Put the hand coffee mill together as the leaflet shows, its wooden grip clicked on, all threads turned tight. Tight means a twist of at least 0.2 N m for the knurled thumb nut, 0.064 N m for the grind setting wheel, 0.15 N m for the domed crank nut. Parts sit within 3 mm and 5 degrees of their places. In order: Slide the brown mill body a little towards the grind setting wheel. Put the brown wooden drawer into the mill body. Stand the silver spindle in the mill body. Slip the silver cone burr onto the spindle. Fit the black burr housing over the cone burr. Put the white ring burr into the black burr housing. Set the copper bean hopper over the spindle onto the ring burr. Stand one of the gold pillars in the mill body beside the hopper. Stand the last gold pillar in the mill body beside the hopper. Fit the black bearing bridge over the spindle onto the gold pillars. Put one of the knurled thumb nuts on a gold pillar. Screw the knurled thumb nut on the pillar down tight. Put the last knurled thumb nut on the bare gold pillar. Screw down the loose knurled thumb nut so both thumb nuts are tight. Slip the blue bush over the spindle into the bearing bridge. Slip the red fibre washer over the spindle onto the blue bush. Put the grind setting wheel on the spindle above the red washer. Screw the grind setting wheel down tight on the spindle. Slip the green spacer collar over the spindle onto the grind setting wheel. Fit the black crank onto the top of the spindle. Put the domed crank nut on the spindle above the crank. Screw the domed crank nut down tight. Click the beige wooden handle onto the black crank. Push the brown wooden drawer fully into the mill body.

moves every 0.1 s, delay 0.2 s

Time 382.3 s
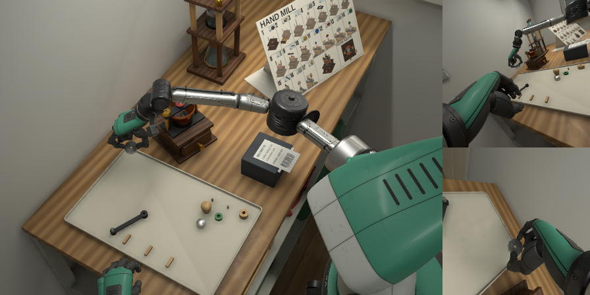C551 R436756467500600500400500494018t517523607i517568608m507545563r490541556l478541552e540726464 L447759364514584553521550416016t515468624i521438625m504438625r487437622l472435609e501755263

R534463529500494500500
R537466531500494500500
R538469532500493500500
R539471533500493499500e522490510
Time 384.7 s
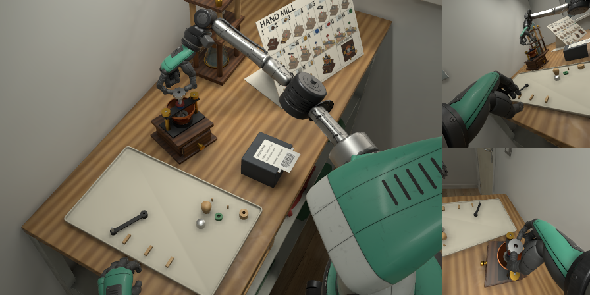C551 R467738492509595469403502476018t517523607i517568608m507545563r490543556l478542551e549718469 L447759364514584553521550416016t515468624i521438625m504438625r487437622l472435609e501755263

hold
hold
R500503500
R500506500
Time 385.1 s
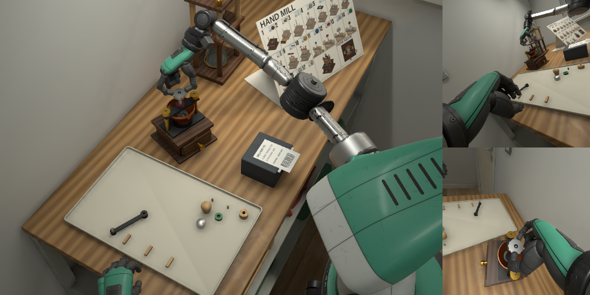C551 R467739492509595470403502476018t516523607i517568608m507545563r490543556l478542551e549719470 L447759364514584553521550416016t515468624i521438625m504438625r487437622l472435609e501755263

R500510500499500500500
R500512500
R500512500
R501508500
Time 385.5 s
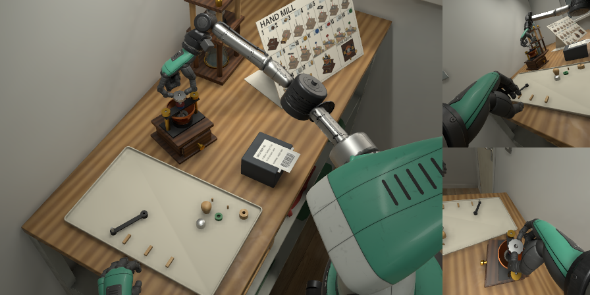C551 R467743492509595469403502476018t516523607i517568608m507545563r490543556l478542551e550721471 L447759364514584553521550416016t515468624i521438625m504438625r487437622l472435609e501755263

R501504500
hold
hold
Rt501505497
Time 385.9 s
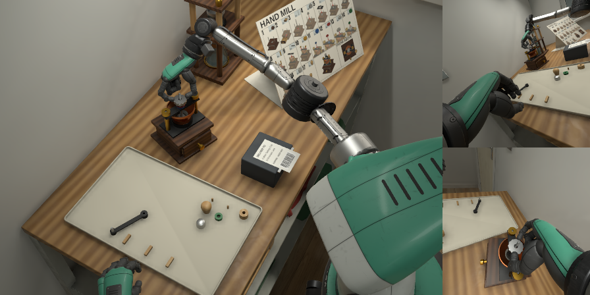C551 R467745492509595469403502476018t516523607i517568608m507545563r490543556l478542551e551722471 L447759364514584553521550416016t515468624i521438625m504438625r487437622l472435609e501755263

hold
R500500500
R500502499500499501500
R500503499
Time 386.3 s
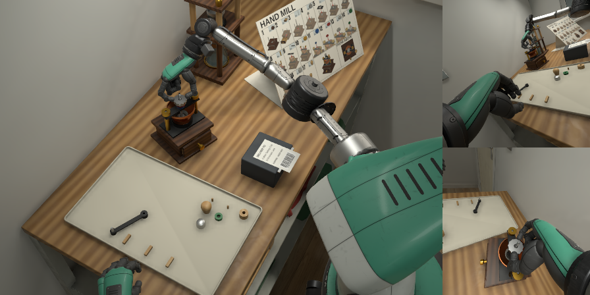C551 R467745493509595469403502476018t517523607i517568608m507545563r490543556l478542551e551722471 L447759364514584553521550416016t515468624i521438625m504438625r487437622l472435609e501755263

R500503500
hold
R500500500
hold
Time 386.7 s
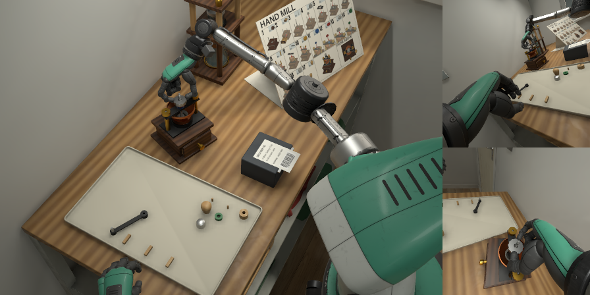C551 R467746492508595469403500475018t517523606i517569608m507545563r490543556l478542551e551723471 L447759364514584553521550416016t515468624i521438625m504438625r487437622l472435609e501755263

hold
hold
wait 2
R500500500509506501500
R501501499517512503500t499506498i501491497
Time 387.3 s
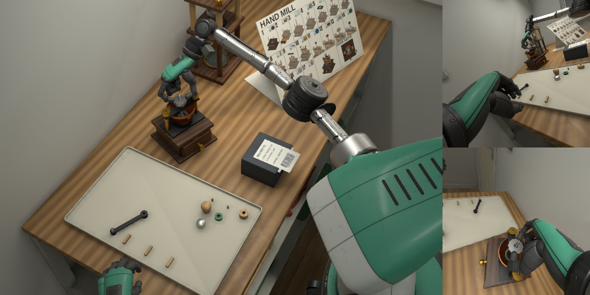C551 R467746492509595469403501475018t517523607i517569608m507545563r490543556l478542551e551723471 L447759364514584553521550416016t515468624i521438625m504438625r487437622l472435609e501755263

R502501498521515504500
R502502498520515504500t499507497
R500502498516525503500i502491496
R500502499508540501500
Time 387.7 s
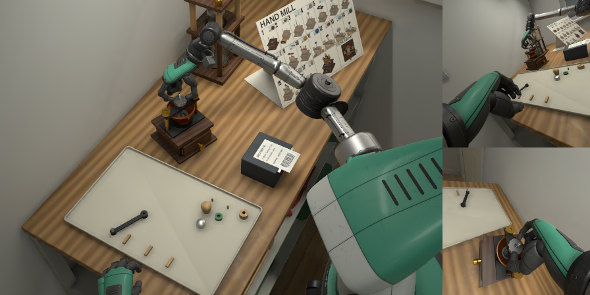C551 R467746493502599490400501491018t517523607i517569608m507545563r490543556l478542551e565725477 L447759364514584553521550416016t515468624i521438625m504438625r487437622l472435609e501755263

R501502500502551500500
R501501500499554500500
R500501500500555500500e481493494
R500501500500556500500
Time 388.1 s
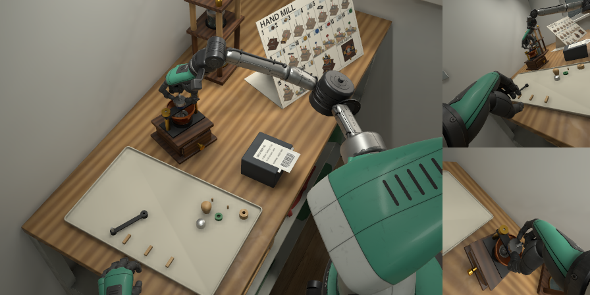C551 R467746493500600501411499546018t516524606i518569608m507545563r490543556l478542551e568725478 L447759364514584553521550416016t515468624i521438625m504438625r487437622l472435609e501755263

R501501499500556500500
R501501499500556499500
R501501499500552499500e458492478
R501501498500546499500
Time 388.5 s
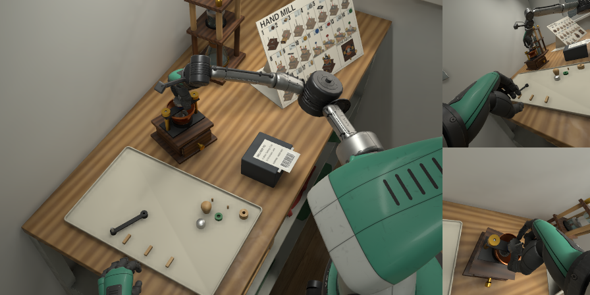C551 R467746493499600500469499595018t516524606i518569608m507545563r490543556l478542551e555722473 L447759364514584553521550416016t515468624i521438625m504438625r487437622l472435609e501755263

R501502498499541499500e465483475
R500502498499538499500e469472472
R501501498500535499500t501505499i501491498e474469470
R501500499500524499500t500502499i500496499
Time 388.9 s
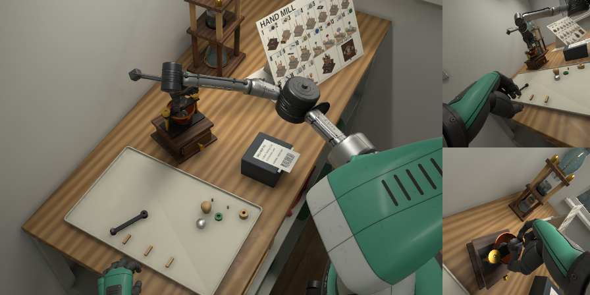C551 R467747492500600500531500595018t516524606i518569607m507545563r490543556l478542551e541715464 L447759364514584553521550416016t515468624i521438625m504438625r487437622l472435609e501755263

Rt499500500i500500501
R501500499t499499500i500501500
Rt499497500i500502500
Ri500503500
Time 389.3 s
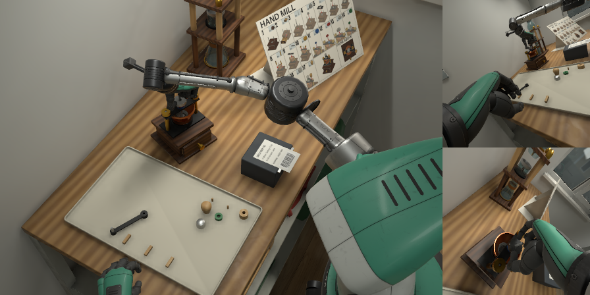C551 R467747492501600501556499583018t517524606i518569608m507545563r490543556l478542551e536711458 L447759364514584553521550416016t515468624i521438625m504438625r487437622l472435609e501755263

Rt499495500i499505500m500500501
Rt500497500m500499505r500499502l500499501
Rm500498507r500498506l501498505
Rm500498508r500499504l501498504
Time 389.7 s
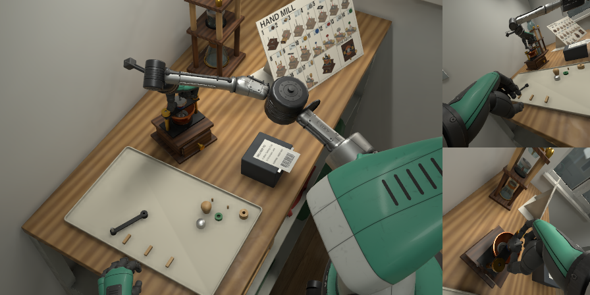C551 R467747492501600500555499583026t516519606i517574608m507545565r490543556l478542551e536711458 L447759364514584553521550416016t515468624i521438625m504438625r487437622l472435609e501755263

Rm500500506r500499506l501499506
R500498500500489500500r500499505
R500497501500476500500m500501502l500499504e523494519
R501496502500461500500l500500502
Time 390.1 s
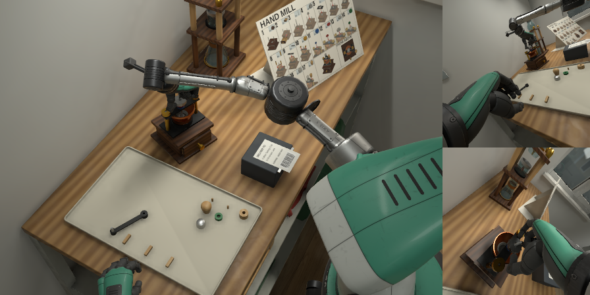C551 R467747492501600500555499584026t516518606i517575608m507543573r490541562l478540557e537711459 L447759364514584553521550416016t515468624i521438625m504438625r487437622l472435609e501755263

R501498502500450500500r500500501
R501500501500444500500
R499500501500443500500l501500500e548509526
R499499501500443500500
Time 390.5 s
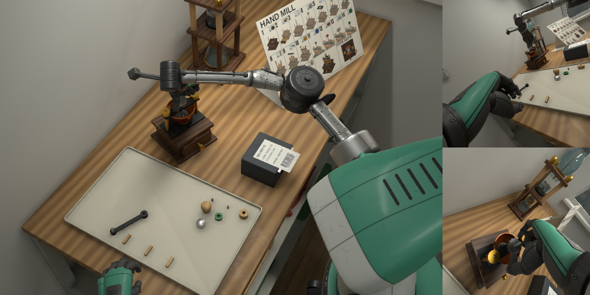C551 R468746492501600500489500599026t516518606i517575608m507544574r490540566l478539559e554711471 L447759364514584553521550416016t515468624i521438625m504438625r487437622l472435609e501755263

R500498501500443500500
R500500501500443500500
R499500501499443500500
R499500501499443500500
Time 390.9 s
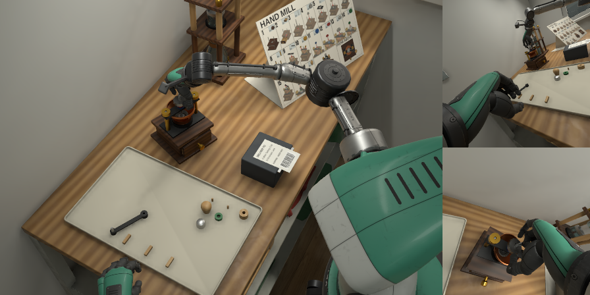C551 R467746492501600501427500568026t516518606i517575608m507544574r490540566l479539559e569716477 L447759364514584553521550416016t515468624i521438625m504438625r487437622l472435609e501755263

R499500501499445501500e496504500
R499500500499451501500
R499499500499459501500i499499500
R499500499500473501500t501505500i500495500
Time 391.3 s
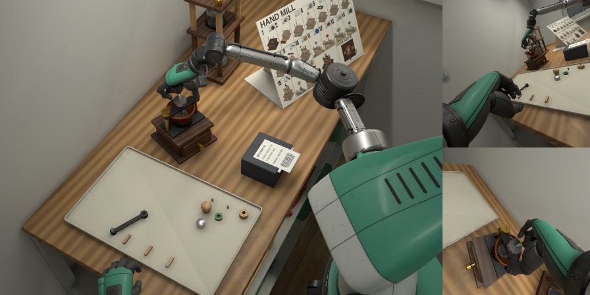C551 R467746493500600501401500489026t516518606i517575608m507544574r490540566l479539559e568718478 L447759364514584553521550416016t515468624i521438625m504438625r487437622l472435609e501755263

R500500499500488500500
Ri501495500
Ri501495500
Ri501495500
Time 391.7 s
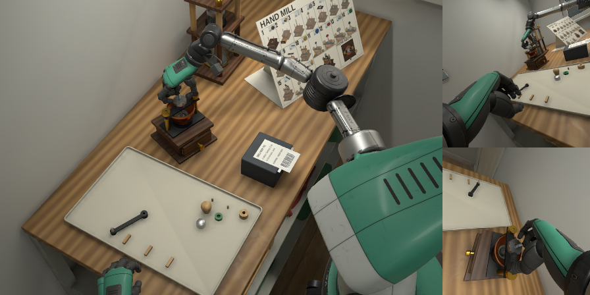C551 R467746493500600500406500465020t517522606i517571608m507544574r490540566l479539559e564718476 L447759364514584553521550416016t515468624i521438625m504438625r487437622l472435609e501755263

Rt500499500i500499500
Rt500503499i500497498m500500499r500500499l500500499
Rt500506498i501495497m500500497r500500497l500500497
Rt500507498i501493497
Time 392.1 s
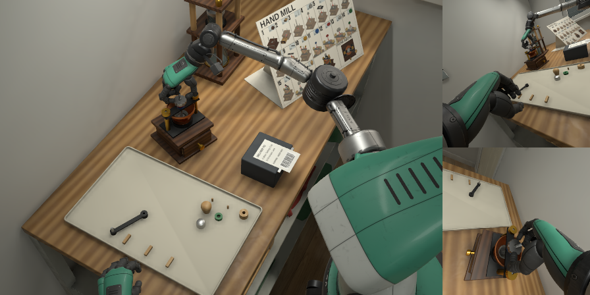C551 R467746492500600500406500466019t517522607i517568608m507544574r490540565l479539559e564718476 L447759364514584553521550416016t515468624i521438625m504438625r487437622l472435609e501755263

R500500500m500500497r500500497l501500497
R500501500500510500500t500508497i501490496m500500497r500500497l501501498
R500502501500523500500m500500497l501501498
R501502501500537501500m500500497r500500497l500500498e523498507
